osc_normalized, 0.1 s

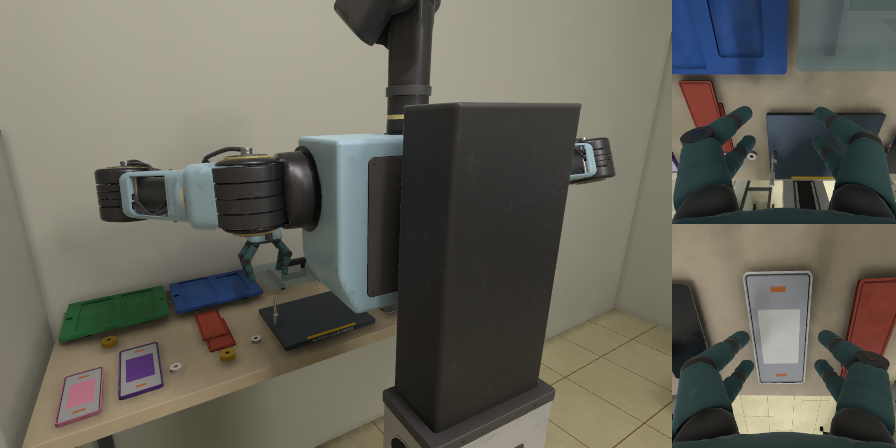R 364 -566 847, 0 0 -100, 7 -100 0, 71, tips 19 -44 131, 19 44 131, -19 44 131, -19 -44 131. L 446 125 902, -1 0 -100, 4 -100 0, 64, tips 19 39 131, 19 -41 131, -19 -41 131, -19 41 131. Base. Camera -414 345 1267, 87 -42 -27, -44 -90 -1

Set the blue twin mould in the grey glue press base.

[0.000, 0.000, 0.000, 0.000, 0.000, 0.000, -0.27, 0.000, 0.000, 0.000, 0.000, 0.000, 0.000, 0.000, 0.000, 0.000, 0.000, 0.000, 0.000, 0.104, 0.086, -0.021, 0.000, 0.000, 0.000, 0.22, 0.000, -0.027, 0.000, 0.000, 0.019, 0.000, 0.000, 0.019, 0.000, 0.000, -0.019, 0.000, 0.000, 0.000, 0.000]
